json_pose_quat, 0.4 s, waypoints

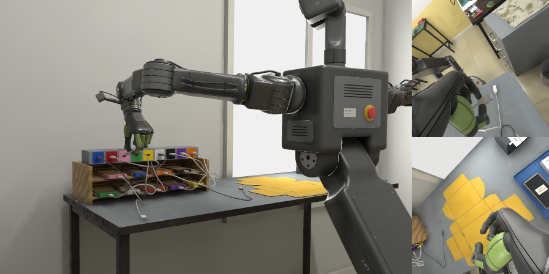R 471 -419 265, -3 91 -42, 55 -33 -77, 8, tips 17 30 107, 18 64 108, 6 44 74, -10 40 66, -21 39 59. L 366 515 187, 13 6 -99, 98 14 14, 4, tips 19 -32 107, 18 -58 109, 6 -45 63, -10 -43 56, -22 -41 51. Base. Camera -830 940 303, 86 -50 -5, -50 -87 1
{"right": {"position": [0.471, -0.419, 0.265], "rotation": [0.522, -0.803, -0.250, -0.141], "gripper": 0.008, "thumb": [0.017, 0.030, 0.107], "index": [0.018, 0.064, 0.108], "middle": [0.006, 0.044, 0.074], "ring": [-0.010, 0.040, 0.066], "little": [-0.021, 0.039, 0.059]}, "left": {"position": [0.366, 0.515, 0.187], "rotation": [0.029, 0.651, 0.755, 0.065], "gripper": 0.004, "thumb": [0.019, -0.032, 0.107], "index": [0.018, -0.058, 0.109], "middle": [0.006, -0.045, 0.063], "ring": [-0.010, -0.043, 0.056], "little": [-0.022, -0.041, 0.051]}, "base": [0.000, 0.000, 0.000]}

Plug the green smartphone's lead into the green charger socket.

{"right": {"position": [0.471, -0.420, 0.265], "gripper": 0.009, "index": [0.018, 0.063, 0.108], "middle": [0.006, 0.044, 0.075]}, "left": {"position": [0.413, 0.490, 0.224], "rotation": [0.053, 0.813, 0.574, 0.082], "gripper": 0.000, "thumb": [0.020, -0.058, 0.089], "index": [0.025, -0.031, 0.086], "middle": [0.006, -0.045, 0.062], "little": [-0.021, -0.041, 0.051]}}
